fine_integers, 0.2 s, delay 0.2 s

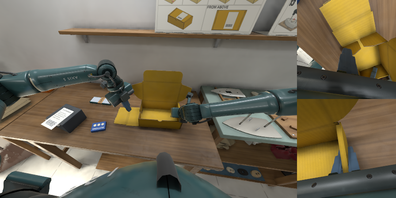R 501 -106 26, 62 5 -78, 6 -100 -1, 9. L 427 156 110, 2 -24 -97, 81 -57 16, 0. Base. Head 8 42. Camera 111 12 473, 74 10 -67, 14 -99 0
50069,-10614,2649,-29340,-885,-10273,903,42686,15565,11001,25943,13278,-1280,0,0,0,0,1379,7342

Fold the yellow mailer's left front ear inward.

50098,-10737,2144,-29294,-875,-10413,0,42921,23273,8314,30211,4987,-367,0,1,1,2,1372,7340
